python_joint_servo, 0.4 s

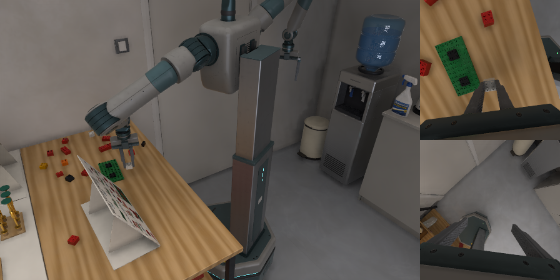R joints 35 145 -119 141 66 -18 73, -43 -538 326, 0 0 -100, -95 -31 0, 128. L joints 39 65 -82 114 -127 65 15, 391 384 66, -1 0 -100, -65 -76 1, 30. Torso joints 931. Base. Camera -672 1251 1030, 46 -71 -53, -84 -55 0
right.servo_j([0.615, 2.526, -2.073, 2.469, 1.155, -0.306, 1.271])
right.gripper.move(0.128)
left.servo_j([0.676, 1.140, -1.431, 1.992, -2.217, 1.130, 0.266])
left.gripper.move(0.030)
torso.move(0.931)
base.move(0.000, 0.000, 0.000)

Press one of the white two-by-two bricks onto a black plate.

left.servo_j([0.710, 1.124, -1.376, 1.745, -2.070, 1.069, 0.193])
left.gripper.move(0.000)
